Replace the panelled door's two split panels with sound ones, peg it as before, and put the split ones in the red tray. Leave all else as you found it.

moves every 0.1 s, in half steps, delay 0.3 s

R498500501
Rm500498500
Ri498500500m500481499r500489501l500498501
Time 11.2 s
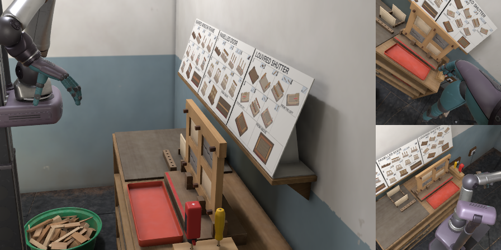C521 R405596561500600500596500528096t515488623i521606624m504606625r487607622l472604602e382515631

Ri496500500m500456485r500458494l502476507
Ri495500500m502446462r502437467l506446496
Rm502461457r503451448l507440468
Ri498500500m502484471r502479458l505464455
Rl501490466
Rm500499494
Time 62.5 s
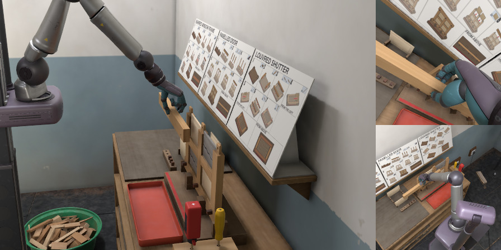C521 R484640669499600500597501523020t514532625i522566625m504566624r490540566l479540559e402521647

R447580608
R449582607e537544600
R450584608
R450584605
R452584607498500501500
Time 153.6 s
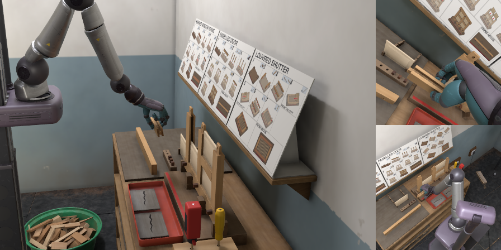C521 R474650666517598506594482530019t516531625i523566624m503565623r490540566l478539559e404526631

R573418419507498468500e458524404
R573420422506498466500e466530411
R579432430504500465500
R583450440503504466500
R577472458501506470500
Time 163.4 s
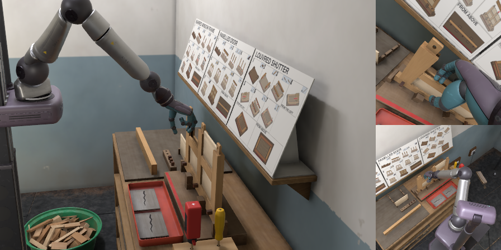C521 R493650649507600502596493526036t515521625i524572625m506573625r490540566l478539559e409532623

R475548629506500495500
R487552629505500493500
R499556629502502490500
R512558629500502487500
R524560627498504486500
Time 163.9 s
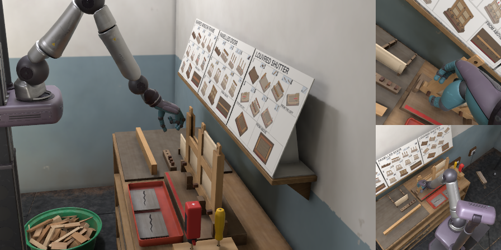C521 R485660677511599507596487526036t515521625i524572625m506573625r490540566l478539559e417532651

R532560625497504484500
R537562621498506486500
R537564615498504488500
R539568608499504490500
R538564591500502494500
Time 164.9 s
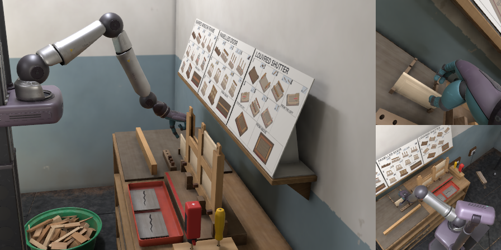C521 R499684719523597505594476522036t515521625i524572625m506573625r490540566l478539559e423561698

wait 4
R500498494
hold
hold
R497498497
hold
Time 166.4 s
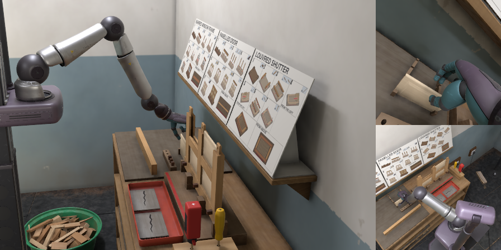C521 R499687720523597505595477522030t515525624i524570625m506570625r490540566l478539559e425564698

R499546498m500499500
R497530497
hold
R499504496
hold
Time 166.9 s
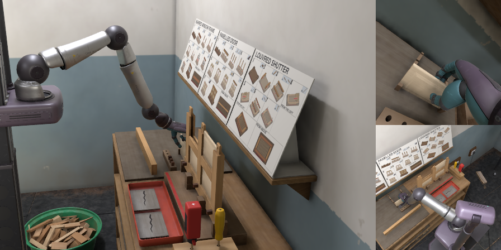C521 R499698720523597506595477522028t515526624i524569625m506568625r490540566l478539559e428573699

hold
Rt500506501i498497501m498496501
Rt501512498i498493498m498493497
Rt501513498i499493498m498493497
Rt502514497i500493498m499493497
Rt502513497i500493498m500493497
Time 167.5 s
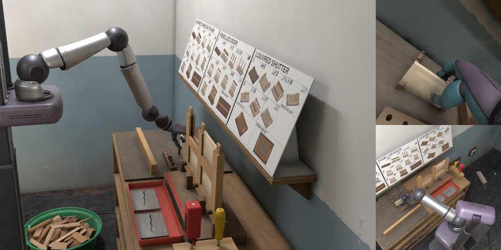C521 R500698720523597505595476522019t515531624i522565625m505564625r490540566l478539559e428574699

Rt501514496i499493498
Rt501515495
hold
Rt501515495
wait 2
R499482498
R499464498
R502444499
R500430497
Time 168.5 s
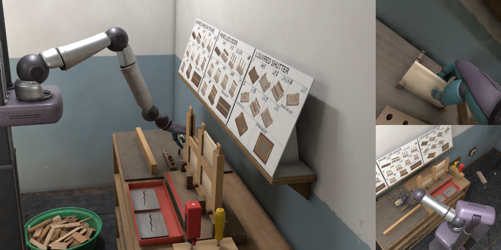C521 R499698720523597505595477523010t516536624i522561624m504561623r490540566l478539559e428573699

R498410491
R494392481498502501500
R486382459497502505500
R480382436495502507500
R475384419494502508500
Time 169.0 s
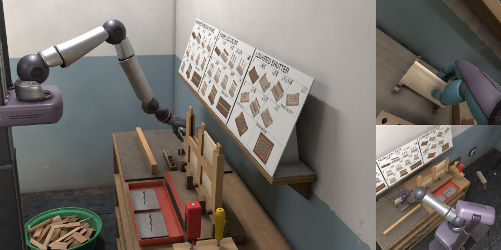C521 R499685719523597505595476522010t516537624i522561624m504561623r490540566l478539559e424560696

R475386411494502508500
R476388410494502508500
R478388409494502508500
R482390405494502508500
R488390403494502505500
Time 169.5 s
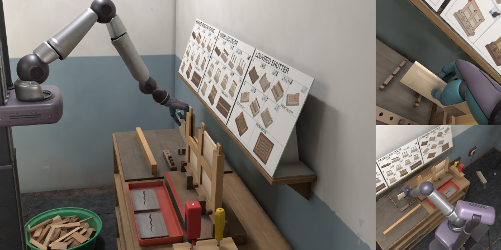C521 R495661705519598501596482522010t516537624i522561624m504561623r490540566l478539559e414538684

R497394400493500504500
R504396400
R511398396494498502500
R520400394494498500500
R524402393495498497500
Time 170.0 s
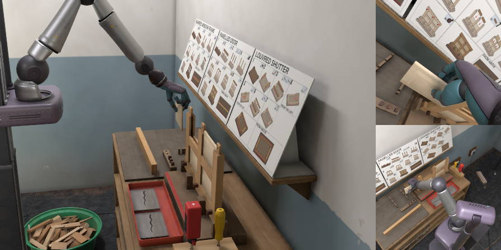C521 R493639686515599497597486521010t516537624i522561624m504561623r490540566l478539559e402523667

R527406393495498497500
R532406392496496495500
R534412392497496497500
R543432390502494496500
R551458393506492495500
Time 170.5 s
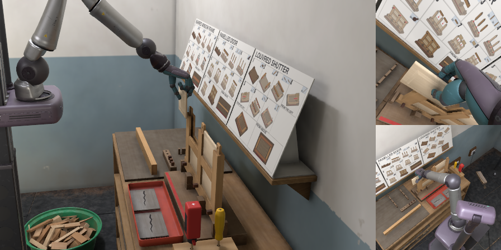C521 R497619664516599493596486523010t516537624i522561624m504561623r490540566l478539559e394517648

R550490413506492495500
R542510438
R524514469503498497500
hold
hold
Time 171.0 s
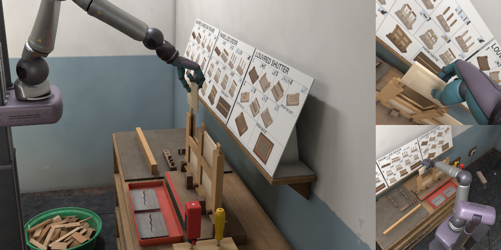C521 R508610642519598496594483528010t516537624i522561624m504561623r490540566l478539559e395521628

R497498500
hold
hold
hold
hold
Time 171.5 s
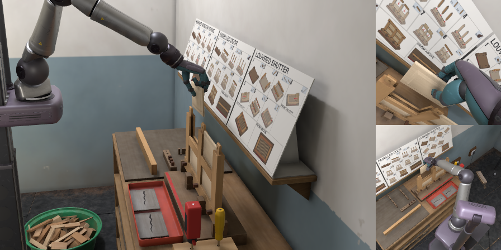C521 R510611641519598497594482528010t516537624i522561624m504561623r490540566l478539559e397523626

R497498503
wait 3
R496502501498500504500
R496506501498500507500
R497512503
R497516503
R497514503
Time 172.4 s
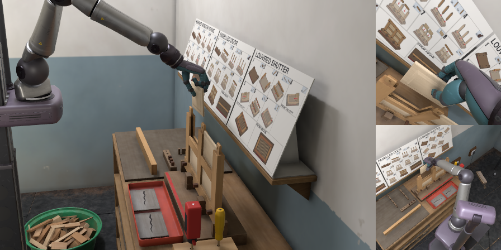C521 R509611641518598496595484528010t516537624i522561624m504561623r490540566l478539559e397523627

R495510504
hold
R497504503503500500500
R499508498506500500500
R499514493510500502500
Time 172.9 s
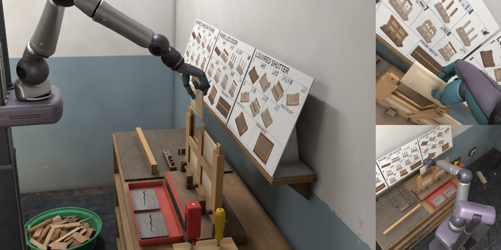C521 R509614642516599496595486528010t516537624i522561624m504561623r490540566l478539559e399523628

R499520490510500502500
R501524489510500502500
R499526493507500502500
R499526496
R497524500
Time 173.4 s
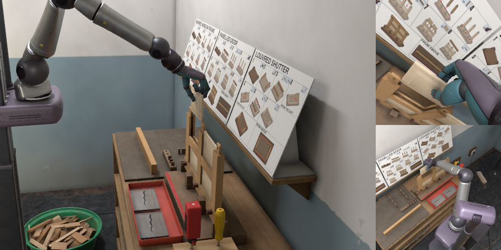C521 R510618641515599501595485527010t516537624i522561624m504561623r490540566l478539559e400526623

R497524500
R497516500
hold
hold
hold
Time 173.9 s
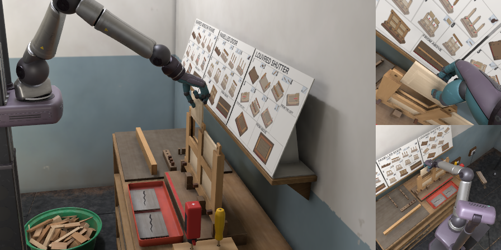C521 R510623641514599503595486527010t516537624i522561624m504561623r490540566l478539559e403529620

R497518500
R497538500
R497562500
R498572501
R498572501
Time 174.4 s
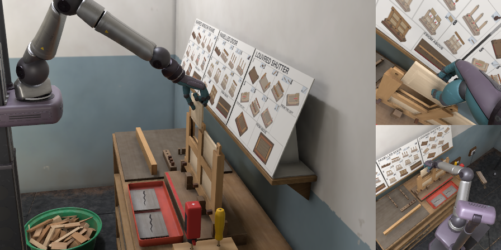C521 R510627641514599503595486527010t516537624i522561624m504561623r490540566l478539559e404530619

R498564501
R497550500500502500500
R497536500
R497526500
R497522503
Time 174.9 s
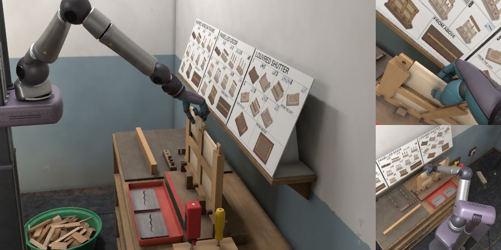C521 R510641640514599503595486527010t516537624i522561624m504561623r490540566l478539559e410537616

R498514501
hold
hold
hold
R497500500t501511496i500495498m500496498
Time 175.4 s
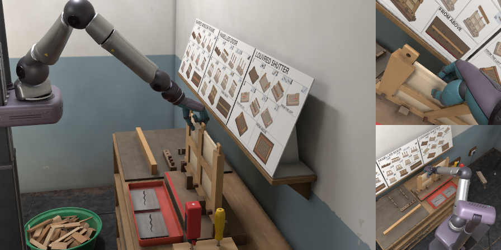C521 R510645640514599503595486526010t516537624i522561624m504561623r490540566l478539559e412539615

Rt500504499i500498499m500498499
R497498500t500499500i500501500m500501500
Rt500497500i500503500m500503500
Rt500495499i500505500m500505500
Rt499481500i500516501m501515502
Rt499484500i501512501m502512502
Ri501506501m502507502
Rt500497500
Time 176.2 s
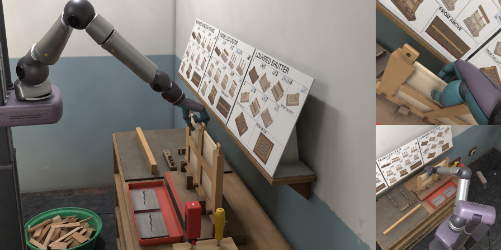C521 R510645640514599503595486526019t516532624i522566624m504566623r490540566l478539559e412539615

Ri501500500
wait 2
R497494503
R497478503
R494456502
R487430506
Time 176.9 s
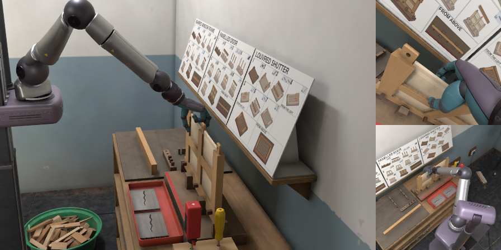C521 R510645640514599503595486526044t515517624i524576625m506576625r490540566l478539559e412539615

R470414515
R439426533500498500500
R413452553500498503500
R403494574
R409528590500500506500
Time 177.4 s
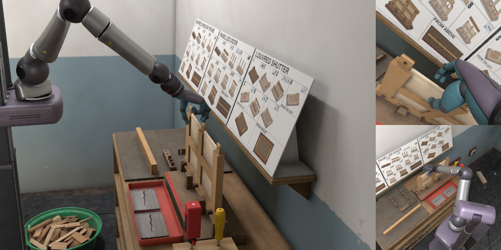C521 R507634642514599503595485526044t515517624i524576625m506576625r490540566l478539559e404531619

R418552598498500507500
R425564600496500508500
R425566600496502508500
R426566602498502507500
R428566601498502507500
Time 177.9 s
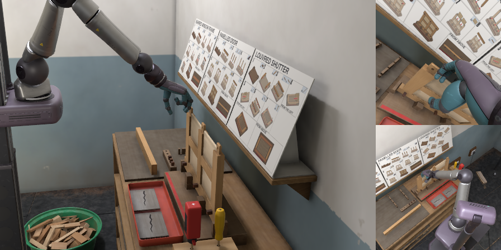C521 R488637660511599502596489527044t515517624i524576625m506576625r490540566l478539559e400523632

R431568601498502507500
R435570603498502507500
R438574603m500501500e539530593
R443576603498500504500e542540590
R446578603500500506500
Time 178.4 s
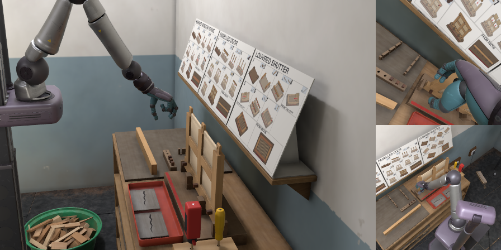C521 R475650680506600501596494526044t515517624i524576625m506576625r490540566l478539559e407524652

R452580604
R456582606
R459584606501500502500
R462584606
R463584605501502502500
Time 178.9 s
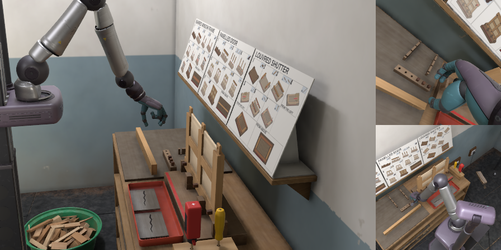C521 R463668704502600500597498525044t515517624i524576625m506577625r490540566l478539559e415534671

R463584602
R467586597500500503500
R471584590e511586577
R479574571
R487556550
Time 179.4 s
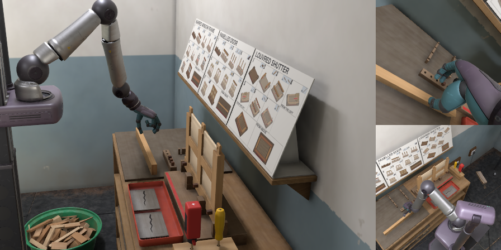C521 R456684724501600500597499524044t515517624i524576625m506577625r490540566l478539559e420550692

R492534528
hold
R498504501500500500500
hold
hold
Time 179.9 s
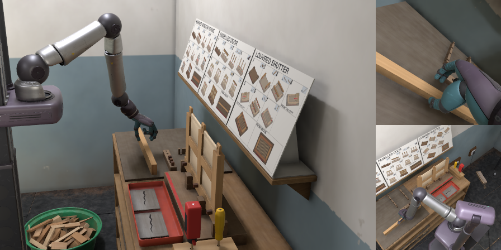C521 R453697737500600500597500525044t515517624i524576625m506577625r490540566l478539559e421562701

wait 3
R499496496
hold
hold
R500498497
hold
hold
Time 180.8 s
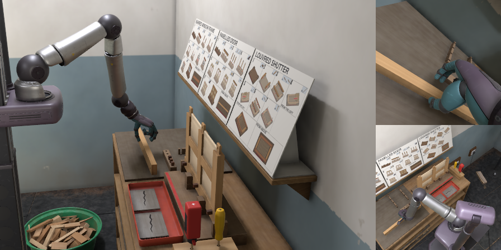C521 R453697736500600500597500525044t515517624i524576625m506577625r490540566l478539559e421561701

R497512497t500505500i500496500m500495500
R497526497500498500500
R497538497t500501500i500499500m500499500
R499544498t500505499i500498500m500498499
R499542498t500501500m501499500
R499538498t500505499m500496499r500500499l501500499
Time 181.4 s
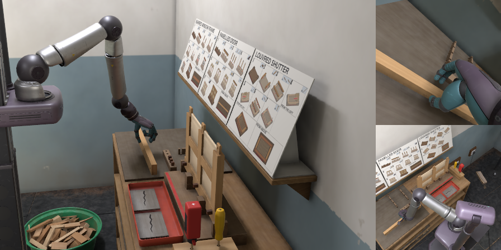C521 R453701736500600500597500526037t515521624i524573625m506573625r490540566l478539559e422565701

R499524498t500498500i500501500m500501500r500501500l501500500
Rt500505500i500498500m500498500r500500499l500500499
Rt500498501i500500501m500501501r500500501l500500501
hold
hold
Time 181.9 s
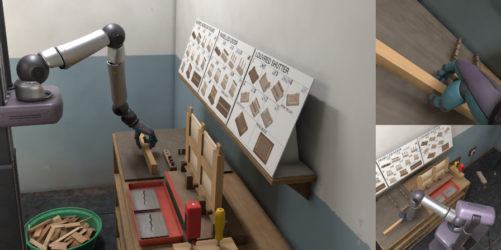C521 R453708736500600500597500526032t515524624i524572625m506571625r490540565l479539559e424571702

hold
Rt500507501i498496501m498496501
Rt501514498i499492498m498492497
Rt502515497i499491498m498492497
Rt502516496i499491498m500492497
Rt502517496i499492498m500492497
Rt501516496
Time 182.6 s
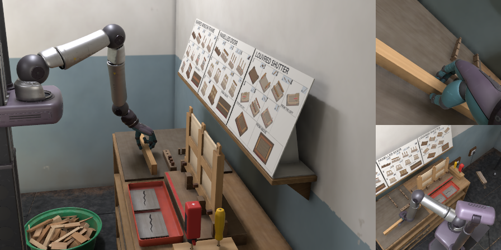C521 R453708736500600500597500526021t516530624i523566625m504566624r490540566l479539560e424571702

Rt500517495
hold
Rt500517495
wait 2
R500482497
R500464497
R499436496
R499416490
R511398467
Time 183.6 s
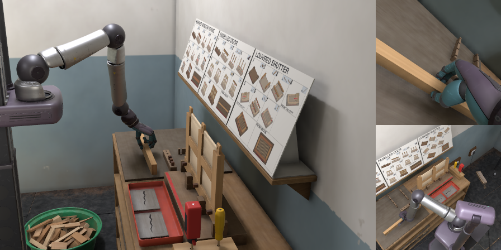C521 R453706736500600500597500526019t515532625i522566625m503566624r490540566l479539560e424569702

R525392440
R536396412
R542402398
R544408392498502501500
R546410390
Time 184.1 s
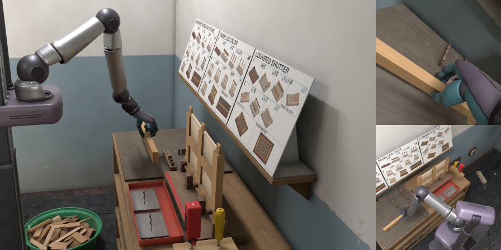C521 R457685727500600500597500526019t515532625i522566625m503566624r490540566l479539560e420551693

R545410389
R545410389
R546410387
R546412387
R548414386
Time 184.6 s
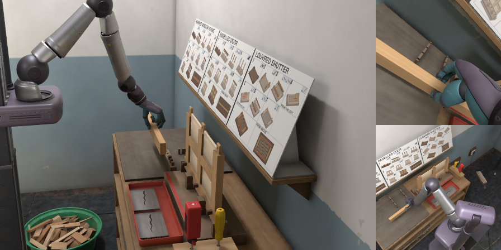C521 R466668707500600499597500525019t515532625i522566625m503566624r490540566l479539560e415535675

R548414386
R549416388500502503500
R550418386
R552420385
R552422382
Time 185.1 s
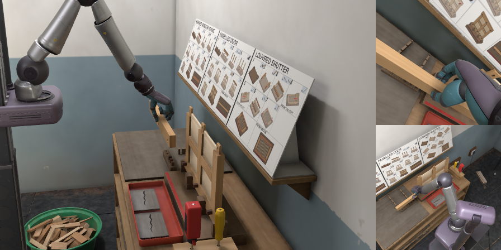C521 R477649681499600499597501524019t515532625i522566625m503566624r490540566l479539560e406524657

R553422384
R553422384e481492456
R552422385e486496465
R552422385e493500470
R553426384498502501500e501506467
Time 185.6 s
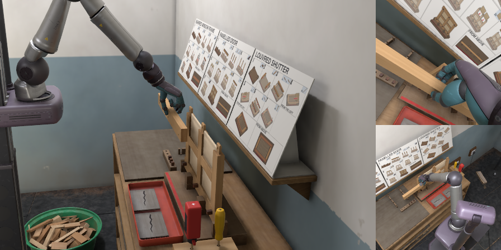C521 R487635660498600499597502524019t515532625i522566625m503566624r490540566l479539560e400520645

R559430384e513512466
R566444383e530524461
R574458387e543536458
R578476394e555548456
R574490408e559554458
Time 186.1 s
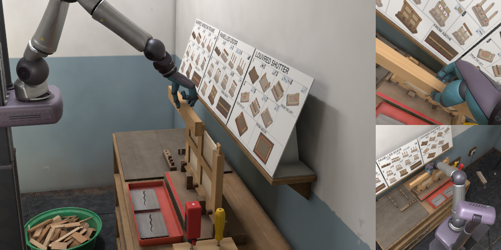C521 R500621636497600499597503523019t515532625i522566625m503566624r490540566l479539560e401522638

R559506434e551550467
R542514459e540540476
R523512481e527524488
Re513512494
hold
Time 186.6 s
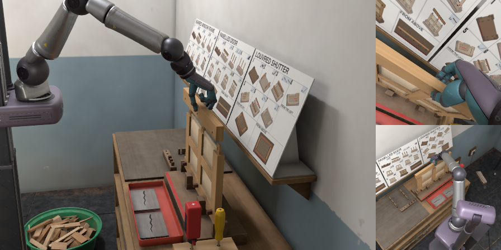C521 R514620618497600499597503523019t515532625i522566625m503566624r490540566l479539560e411532630

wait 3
R497498503
R495498504
hold
R495496504
hold
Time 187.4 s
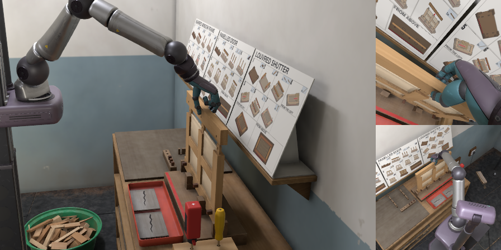C521 R516621617497600499597503523019t515532625i522566625m503566624r490540566l479539560e412533629

hold
hold
R497500500
R496506501503500500500
R496510501
R496510501
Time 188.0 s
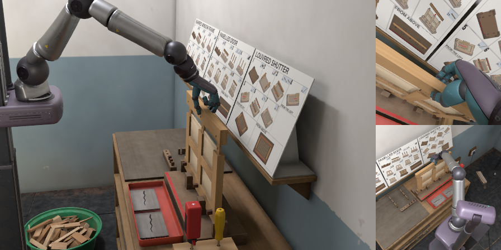C521 R516621618497600499597503523019t515532625i522566625m503566624r490540566l479539560e412533629

R497510500
R497510500
R497510500
R498510501
hold
